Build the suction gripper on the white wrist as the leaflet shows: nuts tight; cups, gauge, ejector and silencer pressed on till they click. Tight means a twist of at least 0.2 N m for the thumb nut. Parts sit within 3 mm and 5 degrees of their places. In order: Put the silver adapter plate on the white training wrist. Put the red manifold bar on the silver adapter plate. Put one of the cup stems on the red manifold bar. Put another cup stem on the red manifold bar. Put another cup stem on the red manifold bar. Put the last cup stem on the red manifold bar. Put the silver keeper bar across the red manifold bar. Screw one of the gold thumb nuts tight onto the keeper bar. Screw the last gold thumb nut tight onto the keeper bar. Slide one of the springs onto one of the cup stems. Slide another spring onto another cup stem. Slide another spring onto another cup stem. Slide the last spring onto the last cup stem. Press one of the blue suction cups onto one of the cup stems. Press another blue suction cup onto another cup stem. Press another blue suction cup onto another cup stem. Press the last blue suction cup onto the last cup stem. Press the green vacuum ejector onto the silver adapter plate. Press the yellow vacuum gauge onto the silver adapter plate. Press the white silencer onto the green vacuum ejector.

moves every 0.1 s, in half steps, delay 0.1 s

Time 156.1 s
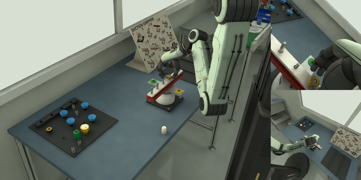C535 R541695556500600500408500538035t507530647i531583650m508583650r487549579e578676473

R496500496t512499502
R485498484t514500502
R470498478t510501501
R458500492t507504500
R457502512
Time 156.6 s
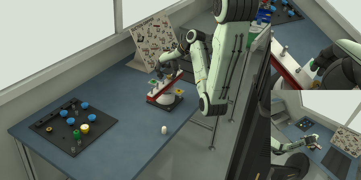C535 R536695553500600500407500537039t520526649i531583650m508583650r487549579e577676471

R471500531t501505499
R492498542
R516500542t497501500
R535502533t495498500
R545502511t493494501
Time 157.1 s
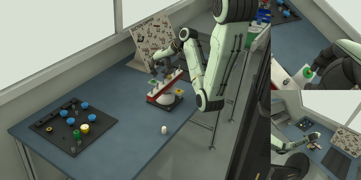C535 R532695562500600500407500538028t525537647i531583650m508583650r487549579e576675480

R548502487t494490502
R533502465t498488502
R515502454t501490502
R505500461t503495501
R503500473t503499500
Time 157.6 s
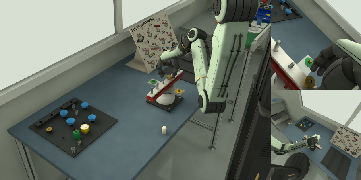C535 R540695556500600500407499537039t517525649i531583650m508583650r487549579e578676472

R510502494t502503499
R518500508t501506499i500499500m500498500
R514500506t501509500i500496500m500494500
Rt500510500i500492500m500491500
R500500500500502500500t500511500i500490500m500495500
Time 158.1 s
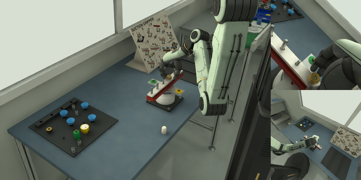C535 R543695555500600500407500537029t520532649i531581650m508580650r487549579e578676472

Rt500504500i500495500m500500499
Ri500502500
R501500499500502500500t501512496i499493498m500491497r500500499
Rt503525491i498486496m500484495r500500496
R500500500500502500500t503525491i497484495
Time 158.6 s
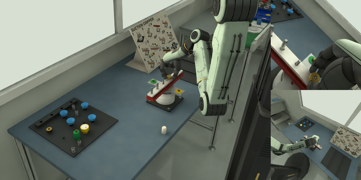C535 R543695555500600500408500539019t520539648i531576650m508577650r487549579e578676471

R500500500500508500500t503526490m499485494r500500496
R501500499500516500500r500500497
R501500499500530500500r500500497
R500500500500542500500t502528489i498485495m500484494r500501497
R500500500501548499500t503531487i497483494m500483493r500501497
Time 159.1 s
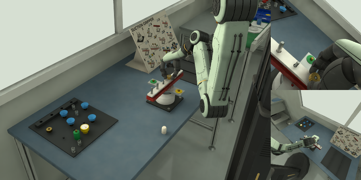C535 R543695555499600500416500555017t520540648i531575650m507576650r487549573e578676465

R501500499501550499500t503532486m499482492r500501497
R501500499500548500500t503531487i497483494r500501497
R500500500500548500500t503530488m499483493
R500500500500548500500
R500500500500548500500t504528488i497484494m501486493r499501499
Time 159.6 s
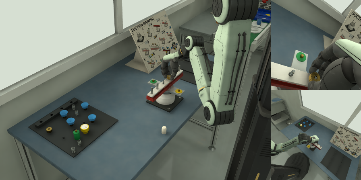C535 R542695555500600500450500587015t519540648i532575650m507575650r487550568e581675456

R500500500500548500500t504527489i497485494m501486494
R500500500500548500500
R500498500499548499500t504526490i497486495m500486494
R500498500499546499500
R500500500501538499500t504528489i497485495
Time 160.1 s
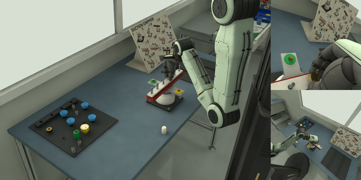C535 R542695555500600500494500600016t519540648i532575649m508575650r486551567e584675457

R500498500501528499500
R501498499500516500500
Rt504525491i496487496m499487495
Rt504518494i497490497m499490496
Rt504521492i497488496m499489495
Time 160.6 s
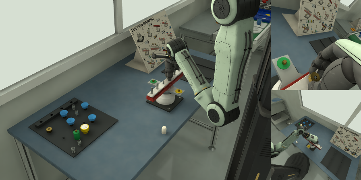C535 R542695555500600501513499599016t519540648i532575650m508575650r486551567e584675458

Rt503517495i498490497m500491497
Rt501506498i499496499m500497499
Rt499500500i499500500m501500500
Rt499500500i500501500m500501500
Rt499500500
Rt500500499i500500499m500501500
R500498500500496500500t500498499i500502499m500503499
R500500500500474500500t500492500i499506500m500507500r500499503
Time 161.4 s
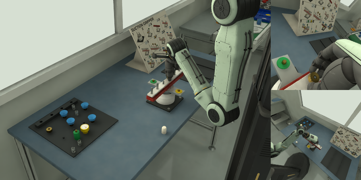C535 R542695555500600500512500599021t519538648i532578650m508578650r486551567e584675458

R500502500500450500500t500489500i499508500m500507499r500499506
R503500500500440500500t501493501i499504500m500504500r501499506
R503498500500438500500r501499507
R500500500500438500500m500499500r500499506
R500500500499438501500t500501500m500499500r500499505
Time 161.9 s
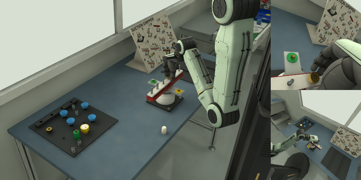C535 R543695555501600500463500593038t519528649i531584650m508585650r487549576e582675455

R501500501499438501500
R503500503500436500500
R501500501500434500500
R501500501499432501500
R501500501499446501500
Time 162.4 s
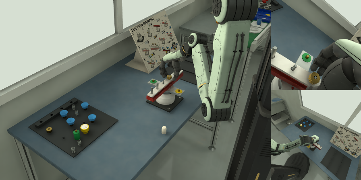C535 R543695555500600501416500554036t519528649i531584650m508584650r487549579e578676468

R501500501497474500500
hold
R500500497500500500500
hold
hold
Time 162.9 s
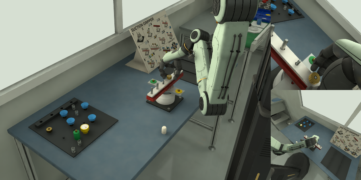C535 R543695555500600500407500537036t519528649i531584650m508584650r487549579e578676472

R491500505
R483500505
R472500493
R463500482
R457498490500500500500
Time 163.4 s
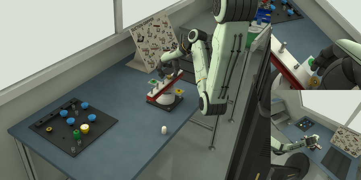C535 R538695554500600500407500538039t519526649i531584650m508584650r487549579e577676471

R458498510
R471500531t499505499
R489502545
R513500545
R533500535t493499500
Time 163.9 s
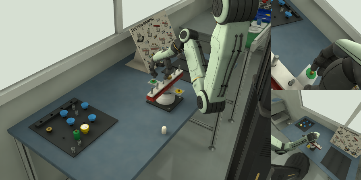C535 R531695560500600500407500538032t524533648i531584650m508584650r487549579e576675479

R545502511t493495501
R548502487t495492501
R533502465t499491502
R514500455t501494501
R504500462t503497501
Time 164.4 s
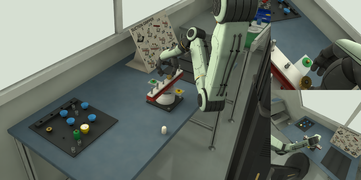C535 R540695558500600500407499538038t515527649i531584650m508584650r487549579e577676474

R501500477
R509502495t502501500
R517500507t502504499m500499500
R514500506t501508499i500496500m500495500
Rt501510500i500493500m500492500
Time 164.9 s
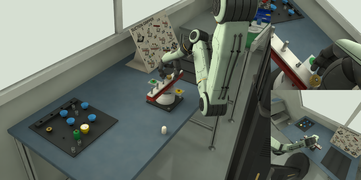C535 R543695555500600500407500538036t519528648i531584650m508583650r487549579e578676472

R500500500500502500500t500511500i500490500m500490500
Rt500499500i500499500m501500500
Rt501504498i499500499m500497498r500500499
Rt502518493i498494497m499491495r500500496
R501500499500502500500t504532487i498486495m499484493
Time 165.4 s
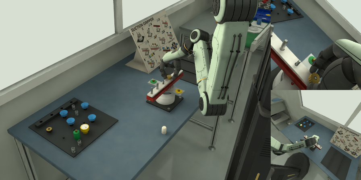C535 R543695555500600500408500538021t520538647i530578649m508578650r487549579e578676471

R500500500500504500500t502523492i499489497m499487495r500500496
R500498500500508500500t502519494r500500497
R500498500500516500500r500500497
R499498499500530500500r500501497
R499498499500542500500r500501497
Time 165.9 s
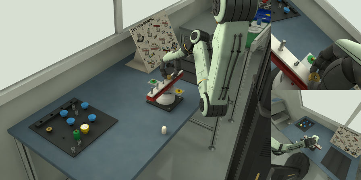C535 R543695555500600500412500548016t520540647i531576649m507575649r487549573e578676468

R499500499501548499500t502521492i498489497r500501497
R499500499501548499500t502525490i498487496m500487495r500501497
R499498499500548500500t503528488i498485495m500485494
R500500500500548500500t504530487r500501498
R500500500501548499500i498485495m500484493
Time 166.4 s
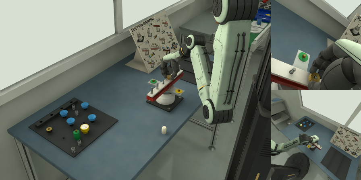C535 R543695555500600499442501582016t519541647i531575649m507575649r487551568e580675457

R500498500501548499500i497485495
R500498500500548500500
R500500500500546500500
R500500500500546500500
R500498500500546500500
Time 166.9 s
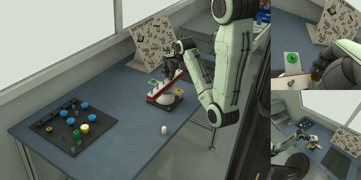C535 R542695555500600500480500598015t519541647i531576649m507575649r487551567e583675455

R500498500500540500500
R500500500500530500500
R500498500500516500500
hold
Rt503526489i498485495m500486494r500501500
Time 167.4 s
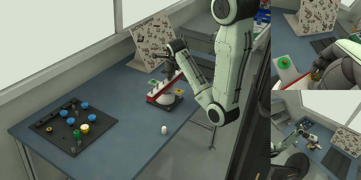C535 R542695555500600500513500599015t520541647i531576649m507575649r487551567e584675458

Rt502520493i498489496m500490496r500501499
Rt501514495i498492497m500492497
Rt500505499i499497499m500497499r500499500
Rt500500499i500500501m500500499
Rt500500499i500501500m500501500
hold
Rt501500500i500501499m500501500
R500498500500496500500t500498500i500503500m500503500
R500500500500472500500t500492501i500507500m500507500r500499504
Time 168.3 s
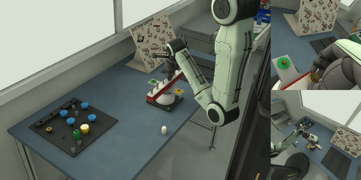C535 R542695555500600500512500599021t520538647i531579649m507578649r487551567e584675458

R501502499500448500500t500490501r500497507
R503500500500438500500t500493502i500503501m501503501r500497508
R503500500500438500500t500497501i500500501r500499507
R501500501500438500500r500500505
R501500501500438500500i500499500
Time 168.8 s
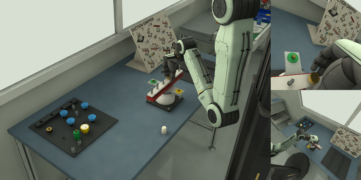C535 R543695555500600500468500595037t519528649i531585650m508584650r487548576e582675455

R501500501500438500500r500500502
R501500501499436501500
R503500500499434501500
R501500501500432500500
R501500501500448500500
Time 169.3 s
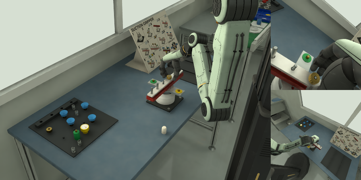C535 R543695555500600501415500553036t519528648i531584650m508584650r487548579e578676468

R501500501497476500500
R500500500497494500500
hold
hold
R491500502
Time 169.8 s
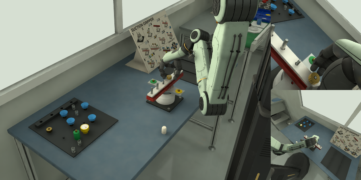C535 R543695555500600500407500537036t519528648i531584650m508584650r487548580e578676472

R481500503
R472500493
R463500482
R458500492
R458500510t500504500
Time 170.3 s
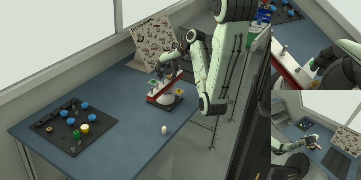C535 R536695553500600500407500537039t520525649i531584650m508584650r487548580e577676471

R471500531
R489500545t498504500
R513500545
R535500533t493499500
R545502511t492495500
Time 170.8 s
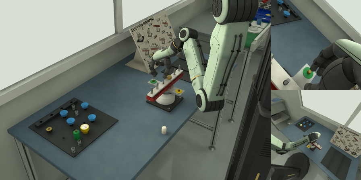C535 R532695562500600500407500538029t523536648i531584650m508584650r487548580e576675480

R546502489t495491501
R532502466t498491501
R515500457t501493501
R505500461t503497500
R502500475t504499500
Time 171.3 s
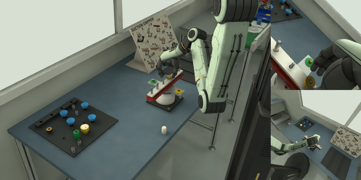C535 R540695556500600500407500537039t515526649i531584650m508584650r487548580e578676472

R509500495t503502500
R518500508t502503500i500498500m500497500
R514502506t501507500i500494500m500494500
R504500502500502500500t501509500i500491500m500491500
Rt500511500m500494500
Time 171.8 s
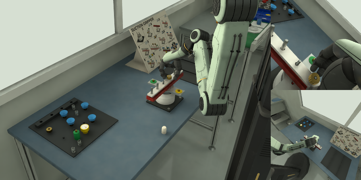C535 R543695555500600500407500537030t519531649i531580650m508579650r487548580e578676472

Rt500505500i500494500m500500499
Rt500504500i500500499
R501500499500502500500t501505498i499496499m500494498
Rt502516495i498490497m499488497r500501497
R500500500500502500500t502524491i498485495m499484494r500500496
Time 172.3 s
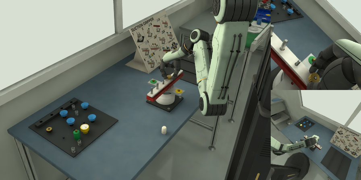C535 R543695555500600500408500539019t520539648i531576650m508577650r487548579e578676471

R500500500500508500500t503528489i497483494m499483493
R501500499500516500500t503527490i497485495m500485494r500500497
R501500499500530500500t502523492i498487496m500487495r500500497
R501500499500542500500t503524491r500500497
R501500499500548500500t504527490i497486495m499485494r500501497
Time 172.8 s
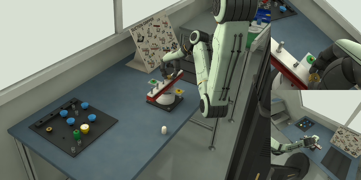C535 R543695555500600500416500555016t518540648i531574650m508576650r487549574e578676465

R501500499500550500500t505528489i497486495m499484493r500501497
R501500499500550500500r500501497
R501500499501548499500t505527490r500501497
R500500500501548499500
R500500500500550500500t506525491m499485494r500501498
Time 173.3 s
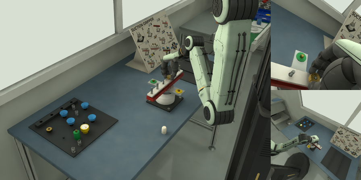C535 R542695555500600500449500586015t518540648i532574650m508576650r487550569e581675456

R501500499500550500500t506524491i497488496r500502499
R501500499500548500500t506521493i497489497m499487495
R501500499499548499500t507523492i497488496m499486494
R501500499499548499500
R501500499500540500500t508522492
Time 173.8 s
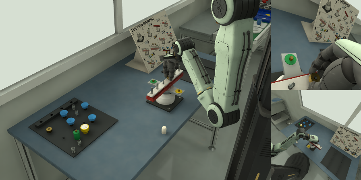C535 R542695555500600500493500600015t517540648i532573650m508576650r486552567e584675456

R501500499500530500500t508521492i497489496
R501498499499518499500
hold
R504500499t510523492i497489496
Rt511525491i497488495m499485493
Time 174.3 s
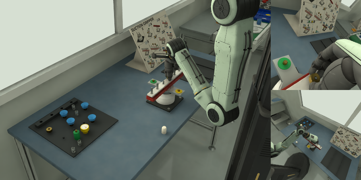C535 R542695555500600500512500599016t516540648i531573650m508576650r486552567e584675458

Rt509519494i498491497m499488495
R504498499t503506498i499497499m500496498
Rt500499500i500501500m501500500
Rm500501500
Rt500499500i499500500
Ri499500500m500501500
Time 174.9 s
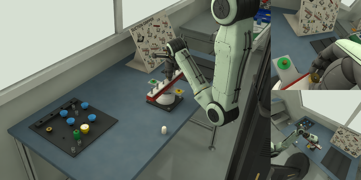C535 R542695555500600500512500599020t516538648i532575650m508578651r486552567e584675458

R501498499500496500500t500497500i499502500m500503500
R501500499500472500500t501493500i499506499m500506499r500498503
R501502499500448500500t502492500i499508499r500497507
R503500500500438500500t503494501i499508500r500497508
R503500500500438500500i500503501r500499507
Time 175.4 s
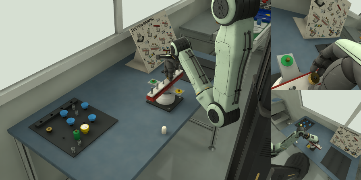C535 R542695555500600500486500599034t517531648i531583649m508584650r487549572e583675455

R501500501500438500500i500499500r500499505
R501500501500438500500t501500500i500498500
R501500501500438503500m500499500r500500502
R501500501499436501500
R501500501500432500500
